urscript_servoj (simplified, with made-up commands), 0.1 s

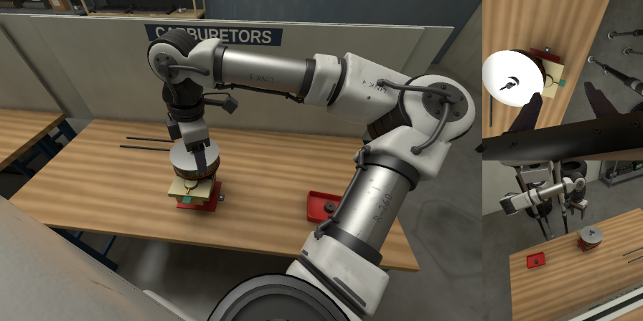R joints 20 112 -70 120 -61 94 146, 494 272 295, 0 1 -100, -65 -76 -1, 70. Torso joints 644. Base. Head 26 47. Camera 242 35 635, 61 30 -73, 44 -90 0
servoj([0.3538, 1.9594, -1.2197, 2.1025, -1.0612, 1.6432, 2.5536])
rq_move(94)
set_torso([0.644])
set_base([0.000, 0.000, 0.0000])
set_head([0.4501, 0.8194])

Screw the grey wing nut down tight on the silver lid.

halt
